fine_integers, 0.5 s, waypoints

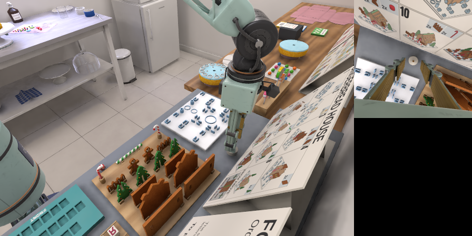R 627 -677 966, 0 0 -100, -97 -25 0, 56. Base. Camera 178 -880 1494, 52 53 -67, 67 -74 -6
62743,-67744,96632,24827,-19233,-3,5561,0,0,0

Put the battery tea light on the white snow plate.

62621,-67987,93323,24832,-19235,-7,5560,16,4,2
